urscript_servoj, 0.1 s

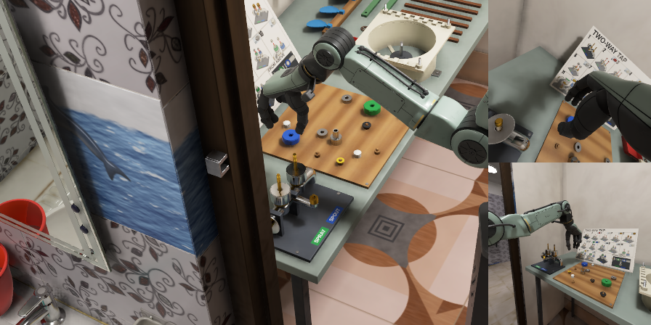R joints -64 12 103 2 -78 -2, 303 523 133, -1 0 -100, 40 92 -1, 52, tips 19 20 148, 31 91 150, 8 92 150, -13 49 79. Torso joints 789. Camera -1084 283 1347, 71 18 -68, 15 -98 -10
servoj([-1.1231, 0.2106, 1.7914, 0.0272, -1.3639, -0.0332])
rq_move(139)
set_thumb([0.019, 0.020, 0.148])
set_index([0.031, 0.091, 0.150])
set_middle([0.008, 0.092, 0.150])
set_ring([-0.013, 0.049, 0.079])
set_torso([0.789])

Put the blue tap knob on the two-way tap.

servoj([-1.0434, 0.2412, 1.6672, 0.0722, -1.2664, -0.1143])
